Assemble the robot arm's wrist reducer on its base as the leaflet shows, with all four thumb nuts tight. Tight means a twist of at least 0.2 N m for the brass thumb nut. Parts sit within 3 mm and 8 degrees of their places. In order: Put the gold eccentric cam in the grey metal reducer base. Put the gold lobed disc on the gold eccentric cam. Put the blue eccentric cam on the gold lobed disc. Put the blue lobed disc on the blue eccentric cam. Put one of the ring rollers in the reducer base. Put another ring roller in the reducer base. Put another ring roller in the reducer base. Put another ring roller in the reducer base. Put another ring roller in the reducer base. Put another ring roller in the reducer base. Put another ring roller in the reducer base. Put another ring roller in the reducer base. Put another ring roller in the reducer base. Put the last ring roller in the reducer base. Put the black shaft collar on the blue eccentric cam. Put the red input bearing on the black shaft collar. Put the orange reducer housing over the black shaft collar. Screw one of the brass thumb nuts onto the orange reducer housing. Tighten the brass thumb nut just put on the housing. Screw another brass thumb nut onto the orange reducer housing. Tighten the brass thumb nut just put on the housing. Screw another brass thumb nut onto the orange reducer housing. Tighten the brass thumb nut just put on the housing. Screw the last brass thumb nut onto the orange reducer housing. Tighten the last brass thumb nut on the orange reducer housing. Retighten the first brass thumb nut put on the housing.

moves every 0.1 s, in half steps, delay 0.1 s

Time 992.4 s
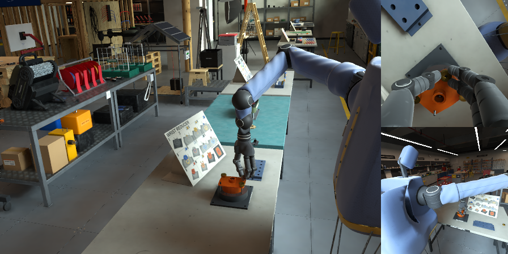C519 R554689617500600499543499410013t500481676i515516678m485518678e620564692

R500496496500592500500
R500496496500590500500e505504502
R500496496500590500500
R500494496500590500500
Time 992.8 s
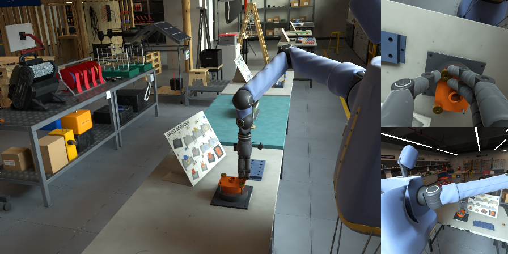C519 R555689617500600499478499403013t500481676i515516678m485518678e621565692

R500496496500592500500e509510504
R500496496498590501500
R498494496498580501500e510506502
R499496498500564500500t500507498i500496499m500494499
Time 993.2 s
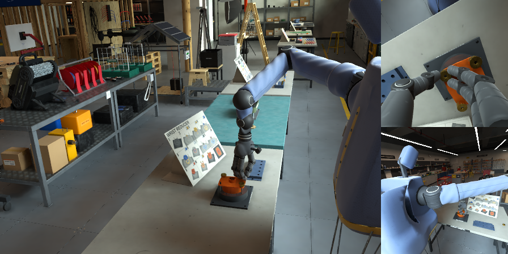C519 R555689617500600499423499437014t500480677i515515677m485518678e622566693

R499496498500540500500t500502500i500499500m500498500
R499496498500516500500t500499500i500501500m500501500
R499496498t500499500i500503500m500502500
Rt500498499i500504500m500503499
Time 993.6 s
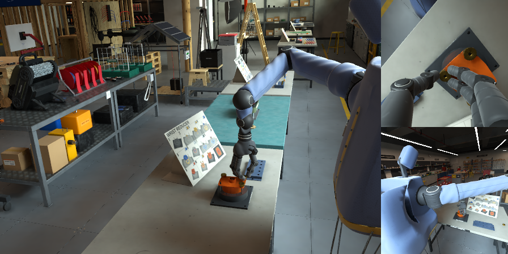C519 R555689616500600499410499457017t500478678i515516678m485519678e622567693

Rt500497499i500505500m500504500
Rm500503500
hold
R502496499500494500500i500502500m500501500
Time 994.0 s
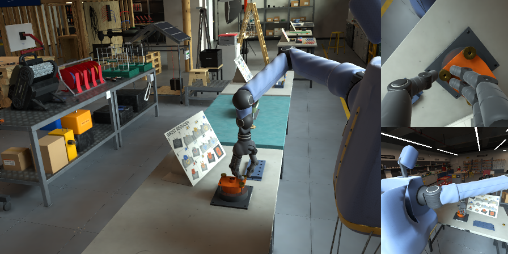C519 R555688617500600499410499457024t500475677i515521678m485522678e622567693

R502494499500474500500i500502500m500501500
R502492499501454502500i500502500e507492501
R500494500503442501500m500501500
R499498498502438499500
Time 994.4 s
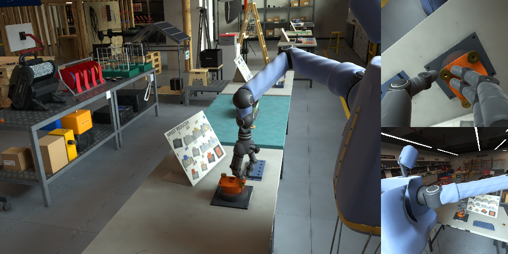C519 R555688617500600499419499442026t500474677i515523678m485523678e622566693

R499504498500442500500
R499504498500456500500t500505500i500496500m500495500
R501502497500474500500
Rt500505500i500496500m500495500
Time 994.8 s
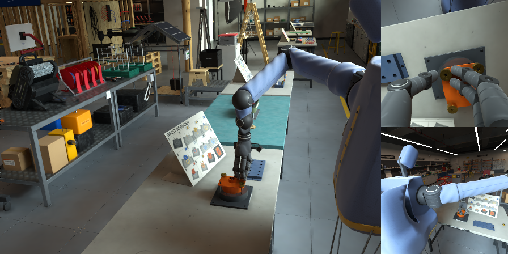C519 R555689617500600499449499414025t500475677i515523678m485523678e622566693

R501496497t500502500i500499500m500495500
Rt500499500i500501500m500495500
Rm500495500
Rt500509497i500493498m500495498
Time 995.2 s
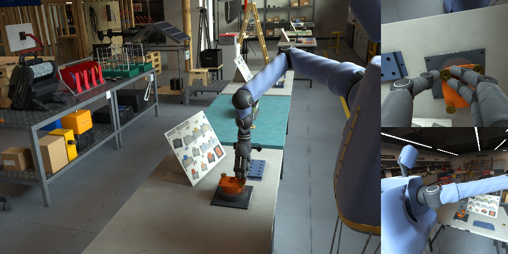C519 R554689617500600499452499412019t500478677i515521678m485517678e621566693

R501498497500506500500t500517494i500487496m500490495
R503498496500522500500t500515495i500489497m500492496e504500500
R503496496500538500500t500516494i500488496m500491496
R503496496500548500500t500518492i500486495m500490496
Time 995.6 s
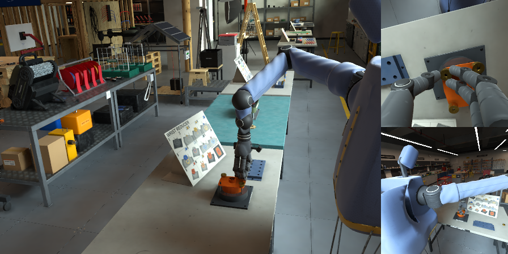C519 R555689617500600499443499418014t500480676i515519678m485514677e621566693

R504496496500554500500t500521491i500484494m500488495
R503496496500550500500t500523489i500483493m500485493e504502500
R501496497500538500500t500524488i500483492m500482492
R499496498500520500500i500483493m500480492
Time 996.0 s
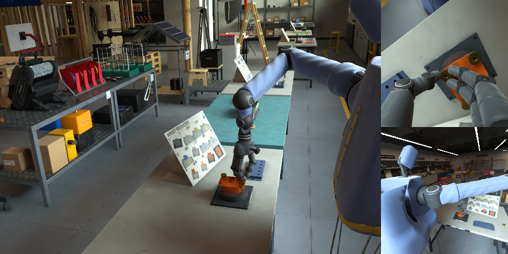C519 R555689617500600499418499443012t500482676i515517677m485516677e622566693

Ri500484493
R499496498
hold
R499496498501506502500
R501496497501520502500
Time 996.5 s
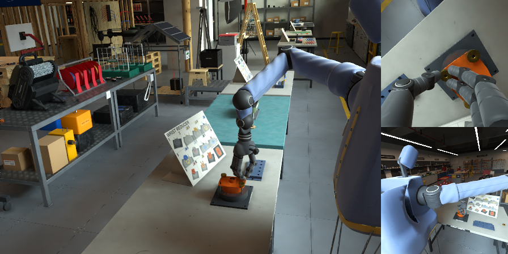C519 R555689617500600499415499447012t500482676i515516677m485516677e622566693

R501496497500524500500
R499496498500516500500
hold
hold
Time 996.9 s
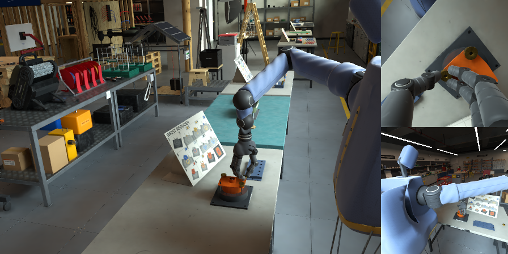C519 R555689617500600499409499458012t500482676i515516677m485516677e622567693

R499496498500516500500
R501496497500526500500
R501496497500520500500
hold
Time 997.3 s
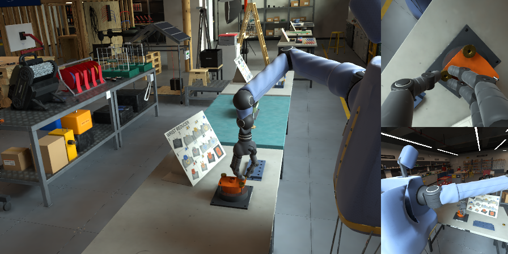C519 R555689617499600499407499464012t500482676i515516677m485516677e622567693

hold
R499496498500516500500e504498500
R499496498500528500500
R499496498500520500500
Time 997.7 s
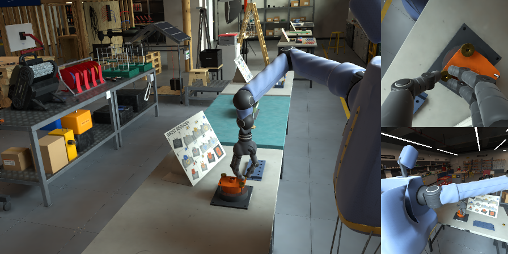C519 R555689617499600499405499470012t500482676i515516677m485516677e622567693

R499496498500508500500
hold
hold
R502496499500516500500
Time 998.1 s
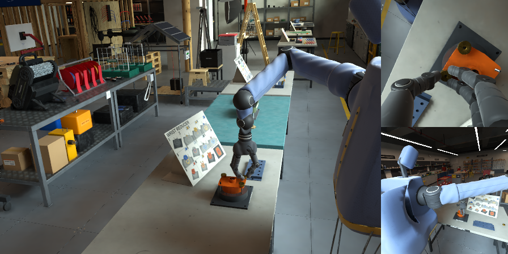C519 R555689617500600499402499481012t500482676i515516677m485516678e622567693

R501496497500528500500
R501496497500522500500
hold
hold
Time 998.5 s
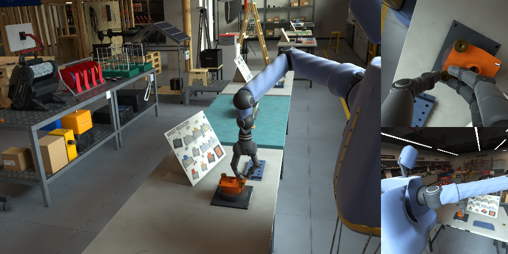C519 R555689616500600499400500493012t500482676i515516677m485517678e622567693

R500496500500516500500
R500496500500528500500
R502496499500522500500
hold
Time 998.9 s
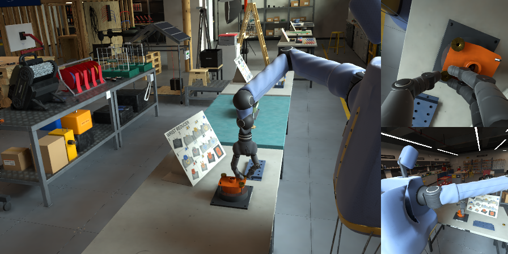C519 R555689616500600499400500504012t500482676i515516677m485517678e622568693

R500498500
hold
Rt500518492i500488495m500483493
Rt500506498i500496499m500494498
Rt500499500i500501500m500501500
Rt500498500i500502500m500502500
Rt500497500i500504500m500503500
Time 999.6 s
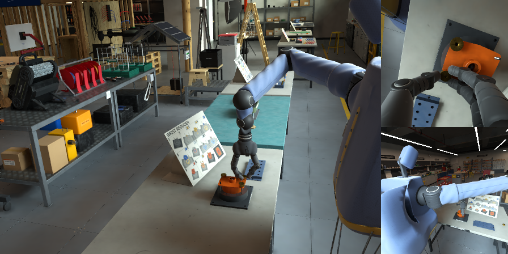C519 R555689616500600499400500505016t500479676i515517677m485519678e622568693

Rt500497500i500504500m500503500
Rm500503500
hold
Rt500500499
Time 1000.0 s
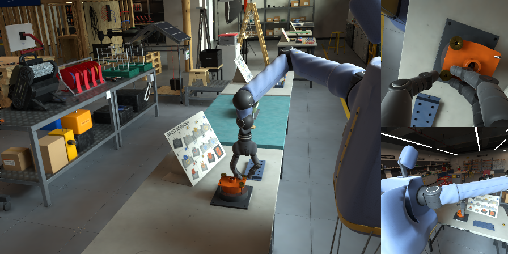C519 R555689617500600499400500506023t500476676i515522678m485522678e622568693

Ri500500499
Rt500501500
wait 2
R501492497502478499500e500492500
R501490497502454499500e500488500
R501492497500436500500e504494500
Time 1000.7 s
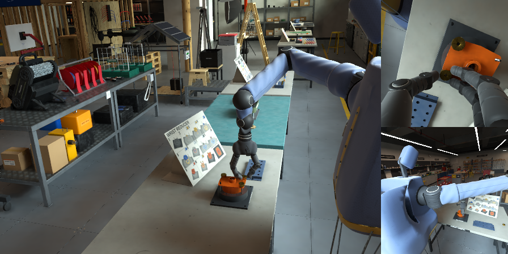C519 R555688617500600500400500495022t500477676i515522677m485522678e622567693

R501496497500430500500t500499500i500500501m500501500e508500503
R500500500501432502500t500498500i500501501
R499502498500444500500t500503501i500499502m500495500
R499500498502466499500i500497501
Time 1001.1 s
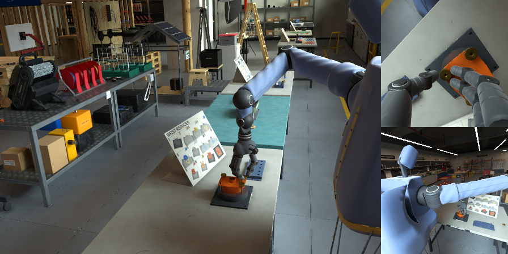C519 R555688617500600499414499449024t500476676i515522678m485523678e622566693

R501498497502484499500t500504500i500496500m500494500
Rt500500499i500494500m500494500
Ri500499500m500498500
Rt500511496i500492497m500493497
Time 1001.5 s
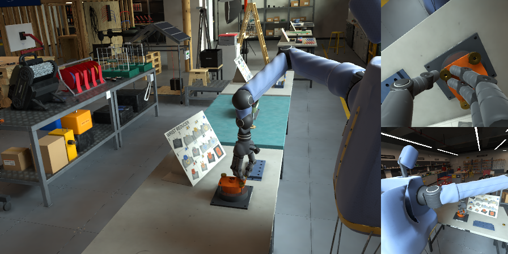C519 R555688617500600500421500439018t500478676i515520679m485517679e621566693

Rt500522492i500485494m500486494
R501498497500504500500t500528488i500479491m500480491
R503498496500518500500
R502498495500534500500i500478491e506498504
R502498495500542500500m500486494
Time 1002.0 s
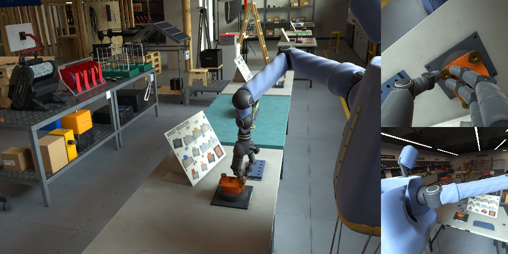C519 R555689617500600500418500443012t500482676i515520678m485512676e621566693

R501498493501540502500i500478490
R501498493501526502500
hold
hold
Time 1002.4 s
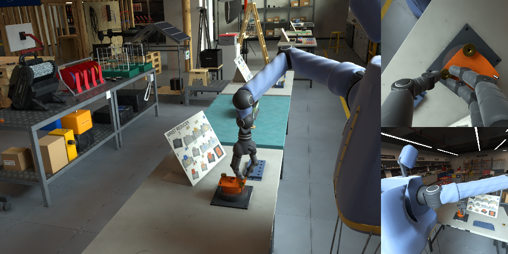C519 R555688617500600501406500466011t500482676i515519678m485512676e621566693

Rt500519492i500484494m500490496
Rt500507498i500495499m500496499
Rt500499500i500501500m500501500
Rt500498500i500502500m500502500
R502500495t500497500i500503500m500503500
Rt500497500i500504500m500504500
Rm500504500
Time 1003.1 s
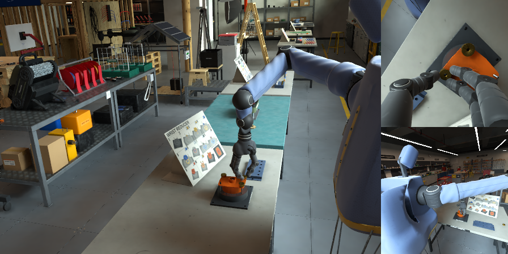C519 R555688617500600501406500467017t500478676i515521678m485514677e621566693

Ri500501500
Rt500500499m500502500
hold
hold
Rm500499500
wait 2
R501492497
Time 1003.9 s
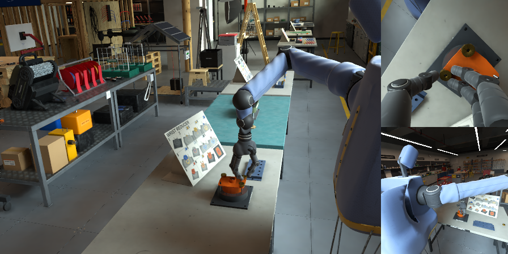C519 R555689617500600500406500467021t500477675i515523678m485518677e621566693

R501484497
R501474497
R502468499t500497501i500503500m500507501
R505466513t500496501m500508501
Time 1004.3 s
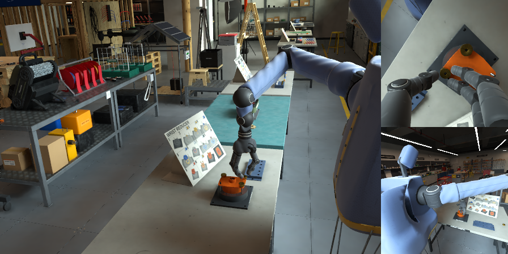C519 R555686617500600500406500467021t500477675i515523678m485518677e622565693

R507466532t500496501i500503500
R511470562e576496518
R515478587e590502517
R517484605500502500500m500501500e607514520
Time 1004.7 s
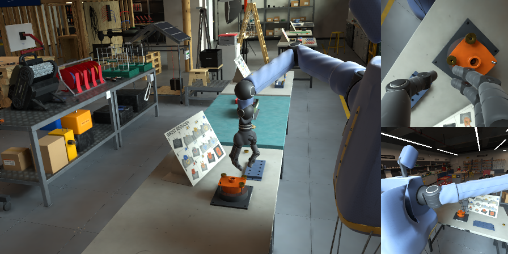C519 R557679627499600500406499467030t500473676i515526678m485525678e631563695

R520490615e604520515
R522498619e594524509
R519500618502502499500e587524508
R518502619e576522504
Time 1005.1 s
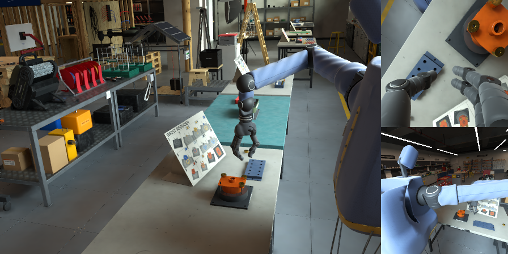C519 R561678652500600499405499468031t500473677i515526678m485526678e653567698

R519506618e564518501
R520510620
R520512620
R519514618503502501500
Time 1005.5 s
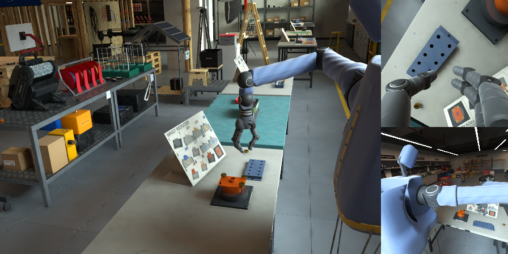C519 R565680678500600499405499468031t500473677i515526678m485526678e667571698

R519514618
R519518618
R518522619
R517524617504502500500e497502499
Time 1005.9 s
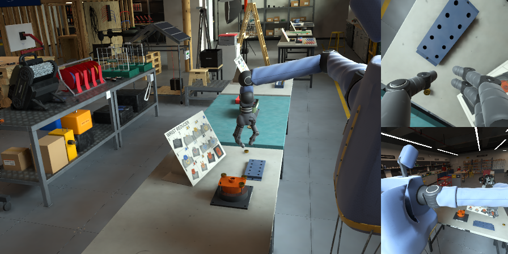C519 R570684705499600498405499469031t500473677i515526678m485526678e675574698

R518530612e491498500
R517534604
R513538588503500501500
R508538561
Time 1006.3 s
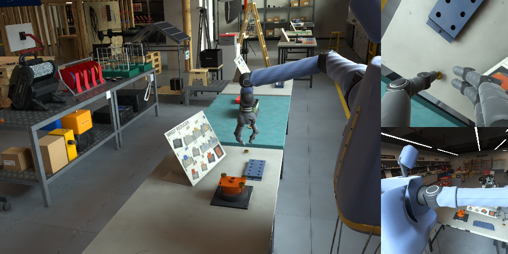C519 R574692728500600499405499470031t500473677i515526678m485526678e674575698

R503532532
R501518511
R501504502
hold
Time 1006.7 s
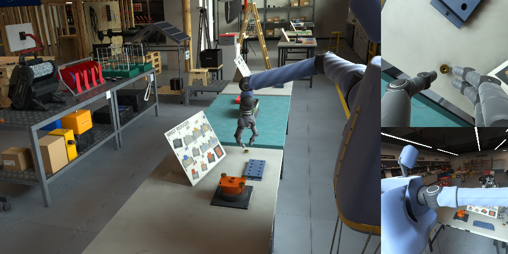C519 R575698735500600499405499470031t500473677i515526678m485526678e671576698

hold
R503506496
R504518494
R504524494502502499500
